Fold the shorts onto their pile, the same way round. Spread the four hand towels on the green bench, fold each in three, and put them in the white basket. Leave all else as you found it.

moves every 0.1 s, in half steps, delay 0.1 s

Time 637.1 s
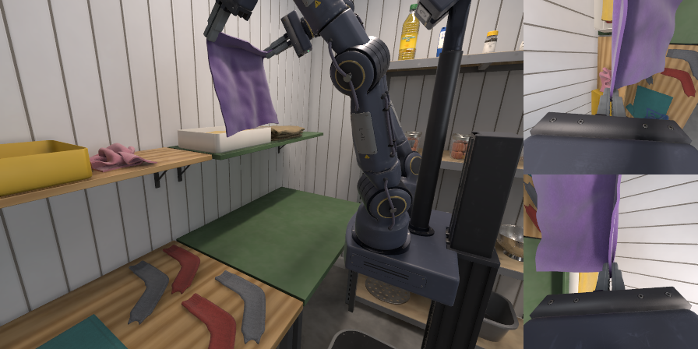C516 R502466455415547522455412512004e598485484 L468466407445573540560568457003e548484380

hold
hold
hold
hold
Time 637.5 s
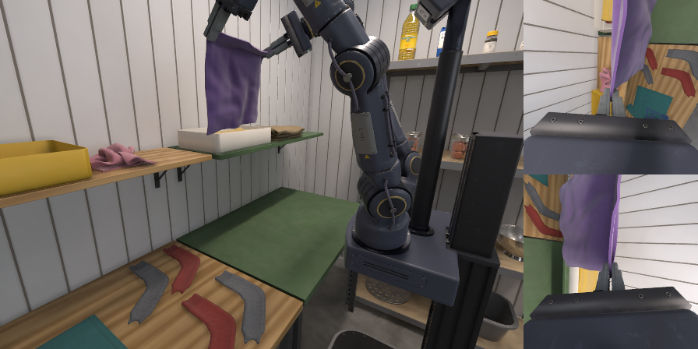C516 R502466455415547522455412512004e598485484 L468466407445573540560568457003e548484380

hold
hold
hold
hold
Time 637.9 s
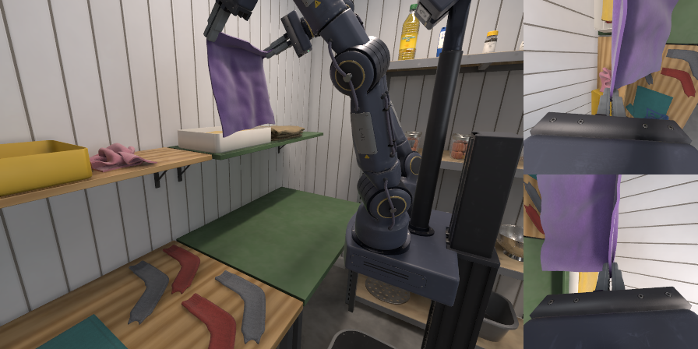C516 R502466455415547522455412512004e598485484 L468466407445573540560568457003e548484380

hold
hold
hold
hold
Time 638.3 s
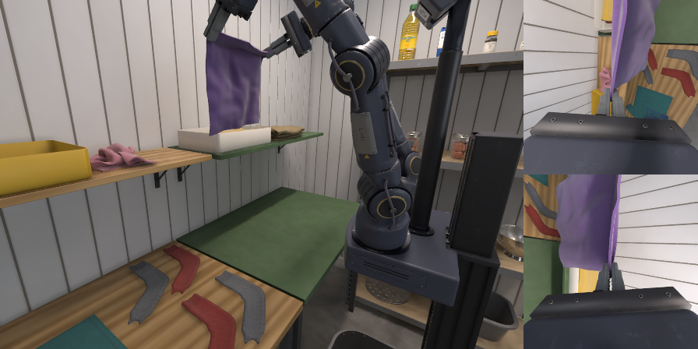C516 R502466455415547522455412512004e598485484 L468466407445573540560568457003e548484380

hold
hold
hold
hold
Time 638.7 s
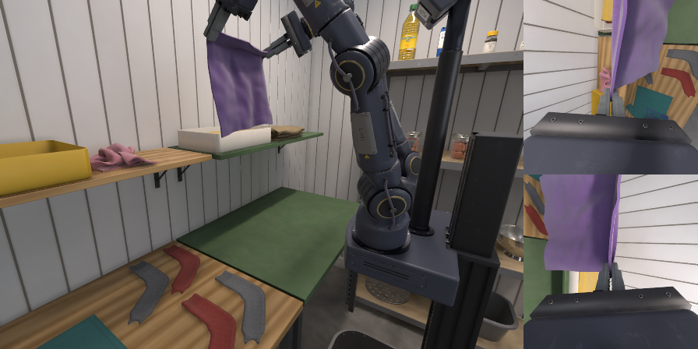C516 R502466455415547522455412512004e598485484 L468466407445573540560568457003e548484380

hold
hold
hold
hold
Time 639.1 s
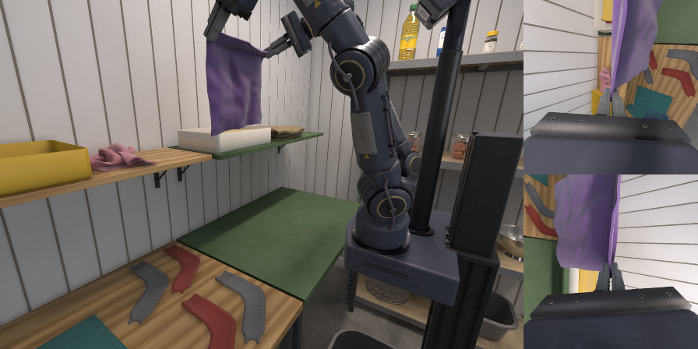C516 R502466455415547522455412512004e598485484 L468466407445573540560568457003e548484380

hold
hold
hold
hold
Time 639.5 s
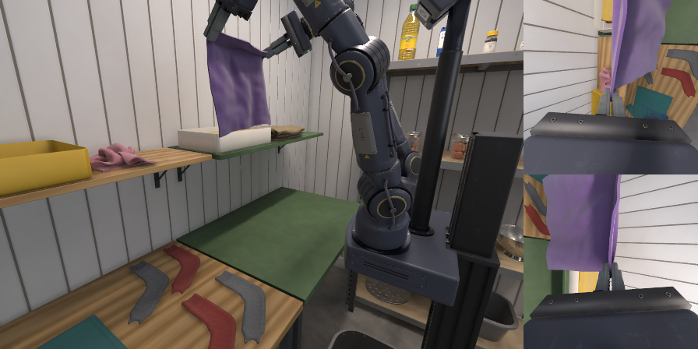C516 R502466455415547522455412512004e598485484 L468466407445573540560568457003e548484380

hold
hold
hold
hold
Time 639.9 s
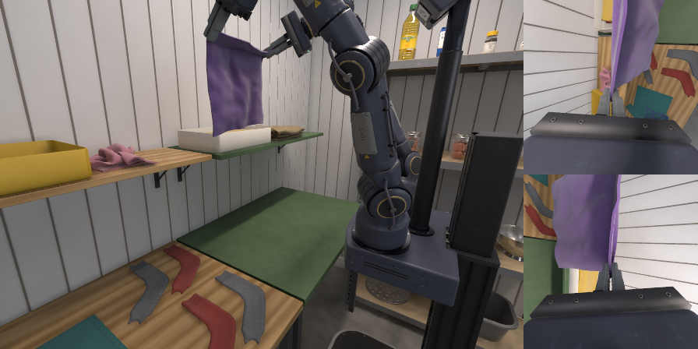C516 R502466455415547522455412512004e598485484 L468466407445573540560568457003e548484380

hold
hold
hold
hold
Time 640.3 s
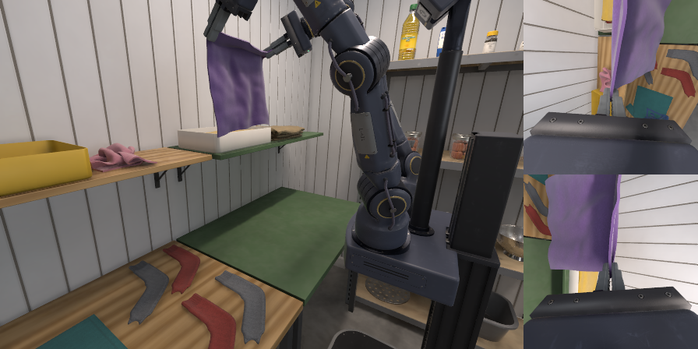C516 R502466455415547522455412512004e598485484 L468466407445573540560568457003e548484380

hold
hold
hold
hold
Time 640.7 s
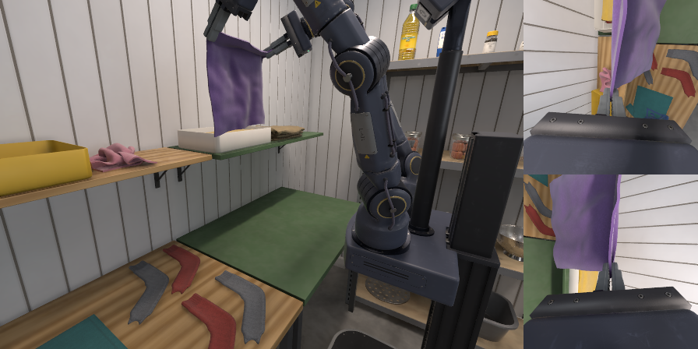C516 R502466455415547522455412512004e598485484 L468466407445573540560568457003e548484380

R496502508501504502500 L493502504499500503500
R487506511501506504500 L484506510
R473512513502506506500 L472510516
R463514517502506506500 L464514518499498503500
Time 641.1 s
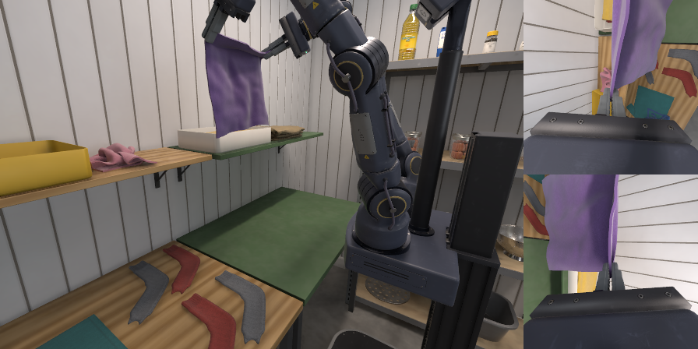C516 R499467456414545524457411513004e597486484 L465467408445573540559568457003e546485381

R458514519503508508500 L461516522
R459514516503508508500e470518493 L463514521501500504500
R460516513503506508500 L463514523
R462514513503506508500 L465512522
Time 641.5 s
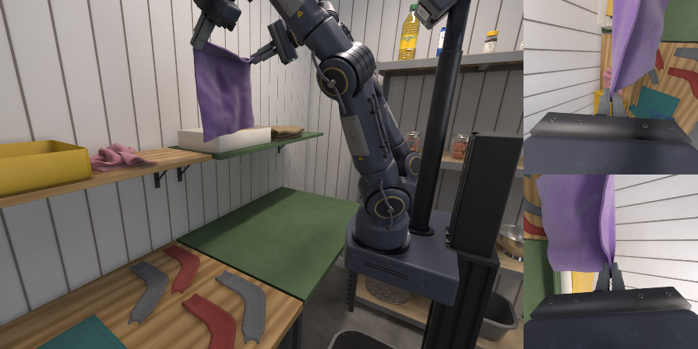C516 R489470459413541529461409513004e592489483 L457470412443572540559569458003e541486384

R470510510503504508500 L473510520499500503500
R479506507502502506500 L484506514
R492502503 L494502506
R501500502
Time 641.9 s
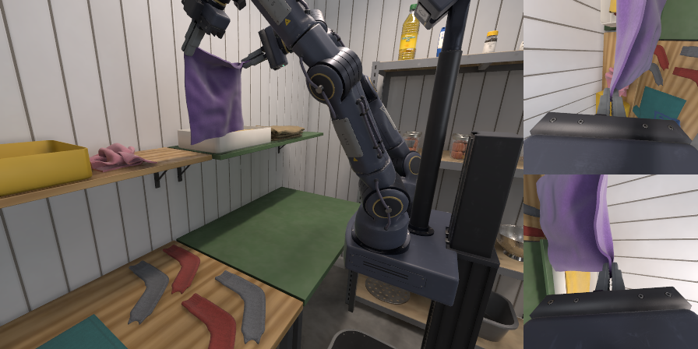C516 R484472460413537531465407513004e589491482 L452472415443572540558570458003e538488386

hold
hold
hold
R503498503 L505498503 B499501500
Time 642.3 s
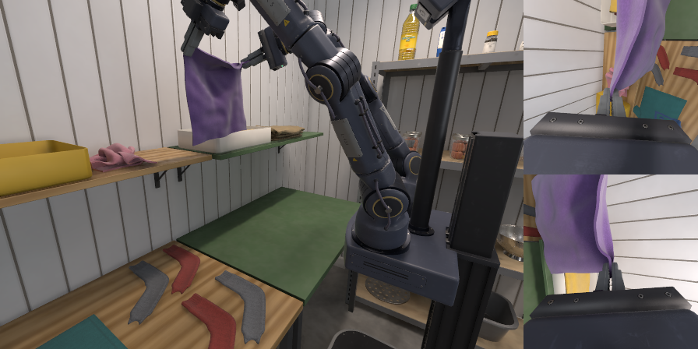C516 R484472460413537531465407513004e589491482 L451472415443572540558570458003e537488387

R505498509 L505498509 B498503500
R504498513 L507498515 B497505500
R506498519 L506498519 B496508500
R506498525 L506498523 B494510500
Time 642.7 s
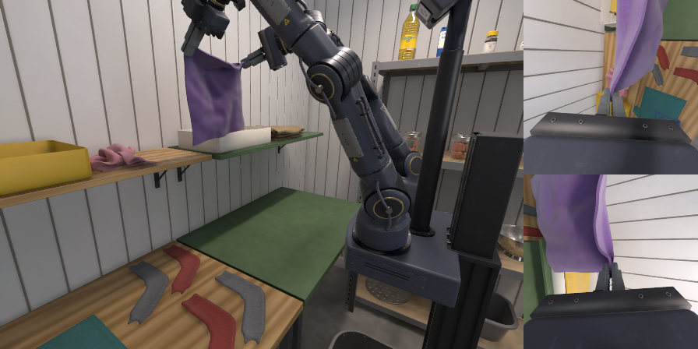C516 R484472461413537531465407513004e589491482 L452472416443572540558570458003e537488386

R507498527 L505498528 B493512500
R507498527 L508498529 B492512500
R506496532 L507498533 B492513500
R506498532 L508498529 B492513500
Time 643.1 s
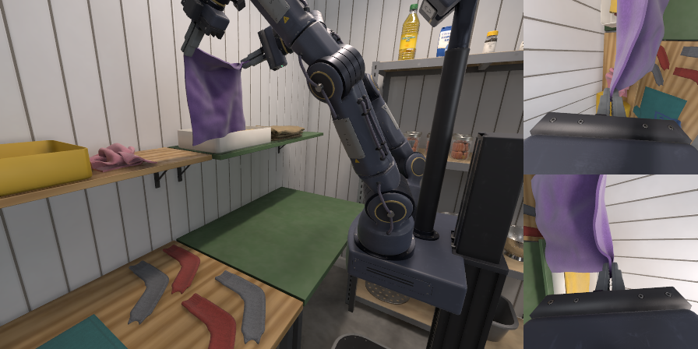C516 R484472461413537531465407513004e591489481 L452472416443572540558570458003e537488382

R507498527 L507498527 B493512500
R506498525 L506498523 B494510500
R507498521 L505498521 B495509501
R505498515 L505498515 B496506501
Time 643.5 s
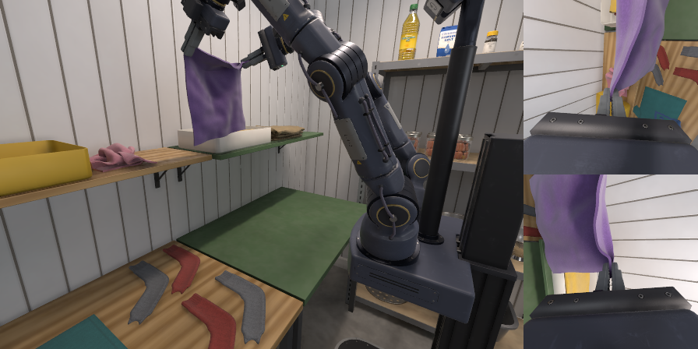C516 R484472460413537531465407513004e592489480 L452472415443572540558570458003e537487378

R504498507 L505498509 B498503500
R506498506500502500500 L506498506 B500502500
R510498511 L510498509 B500504500
R510500511 L512498511 B500507500
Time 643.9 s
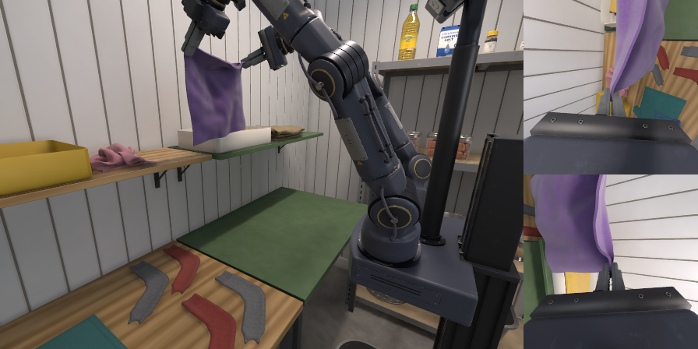C516 R484472461413538532465407513004e592488479 L452472416443572539558570458003e536487376

R514498510 L515498512 B500509500
R515498512 L515496512 B500509500
R510498509 L510498509 B500506500
R509498508 L509498508
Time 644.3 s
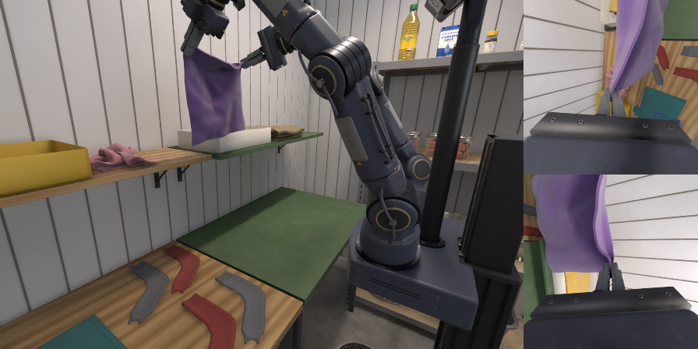C516 R484472460413537532465407513004e593487479 L451472415443572540558570458003e536486373

R506498504 B500501500
R508498506 L508498506 B500501500
R508498504 L508498504 B500503500
R508500506 L508498504 B500504500
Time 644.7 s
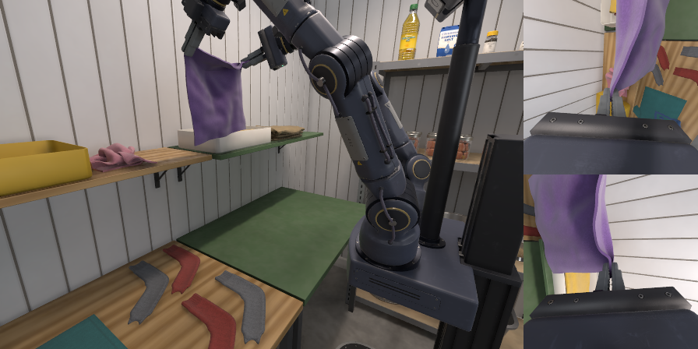C516 R484472460413537532465407513004e593487479 L452472416443572539558570458003e536486372

R507498508 L508498506 B500505500
R510498509 L510498509 B500505500
R513496513 L513496513 B500506500
R515498512 L513498513 B500507500
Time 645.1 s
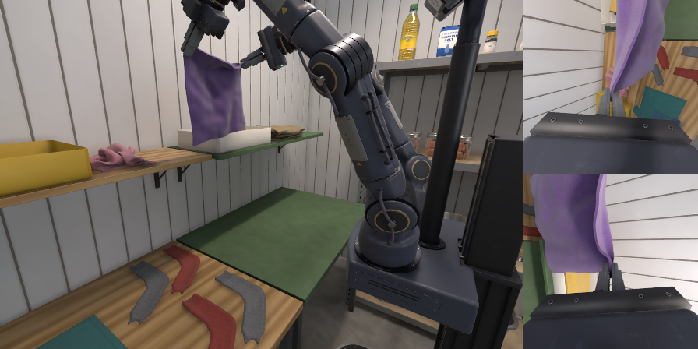C516 R484472460413537532465407513004e593486479 L451472415443572540558570458003e536486370

R513498514 L515498514 B500508500
R513498514e506502519 L513498514 B500508500
R513498514 L514498516 B500509500
R515498518 L514498516 B500510500
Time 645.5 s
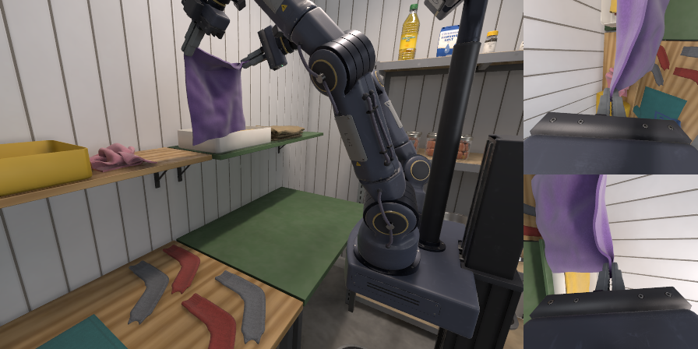C516 R484472460413537532465407513004e594486480 L452472415443572540558570458003e535485368

R517498518 L516498516 B500511500
R518498515 L518498515 B500510500
R519498519 L519498519 B500511500
R517498520 L520498521 B500511500
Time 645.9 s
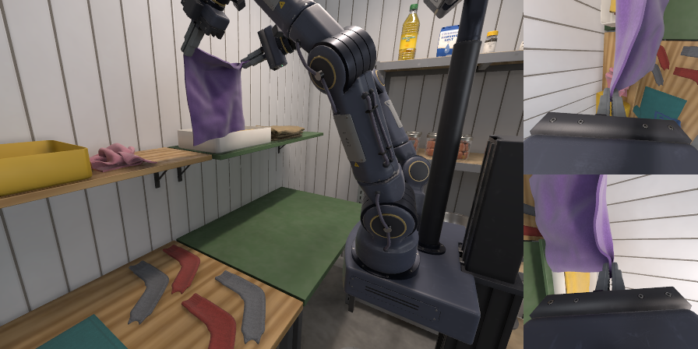C516 R484472460413537532465407513004e594485479 L452472415443572540558570458003e534484364

R515498520 L517498520 B500511500
R517498518 L517498518 B500511501
R518498521 L517498520 B500512501
R517498518 L517498518 B500511500
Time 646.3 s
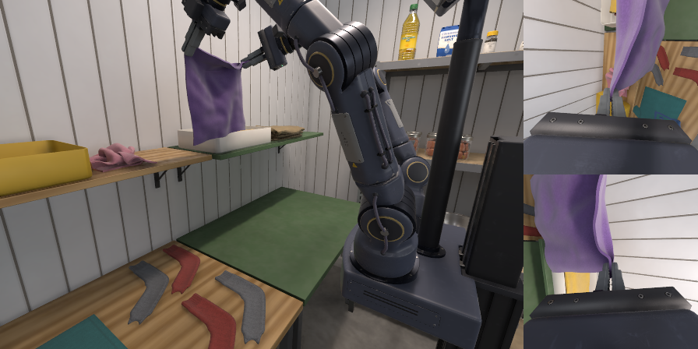C516 R484472460413537532465407513004e595485479 L452472415443572539558570458003e533484361

R517500518 L517498518 B500511500
R517500518 L517498518 B500510500
R517498518 L517498518 B500510500
R516498516 L517498518 B500510500
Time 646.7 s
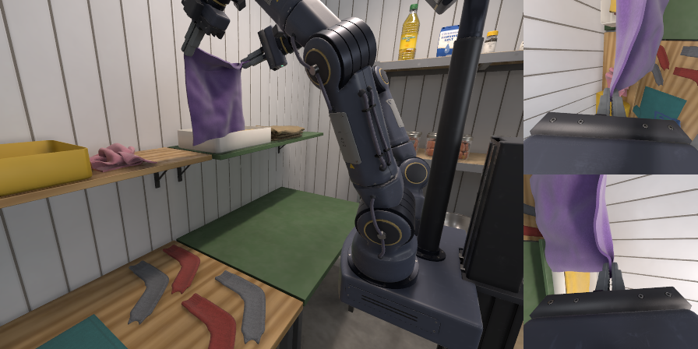C516 R484472461413537532465407513004e596484477 L452472415443572539558570458003e531483357

R515498514 L514498516 B500510500
R513498514 L513498513 B500509500
R513498514 L513500513 B500508500
R513498513 L513498513 B500507500
